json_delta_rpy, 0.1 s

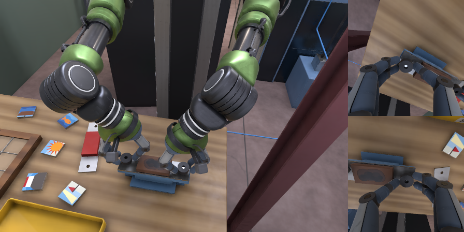R 477 -200 80, -1 0 -100, -2 -100 0, 27, tips 0 -22 145, 12 22 146, -12 23 147. L 512 -59 78, 0 2 -100, 19 -98 -2, 28, tips 0 23 145, 12 -21 147, -12 -22 147. Base. Camera 787 -119 558, -68 7 -73, 7 100 4

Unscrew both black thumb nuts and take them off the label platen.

{"right": {"position": {"x": 0.3, "y": 0.0, "z": -1.0}, "rotation": {"roll": 0.0, "pitch": 0.0, "yaw": -11.3}, "grip": 0.23}, "left": {"rotation": {"roll": 0.0, "pitch": 0.0, "yaw": -11.2}, "grip": 0.23, "middle": {"middle_x": 0.0, "middle_y": -0.9, "middle_z": 0.0}}}
